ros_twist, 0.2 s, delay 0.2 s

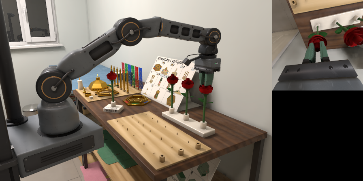R 624 -219 242, 0 0 -100, 13 99 0, 16. Base. Camera -167 -760 476, 58 76 -28, 79 -61 -2

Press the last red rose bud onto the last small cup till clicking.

twist: {linear: {x: 0.000, y: 0.000, z: 0.000}, angular: {x: 0.00, y: 0.00, z: 0.00}}
gripper: {position: 0.027}
cmd_vel: {linear: {x: 0.000, y: 0.000}, angular: {z: 0.00}}
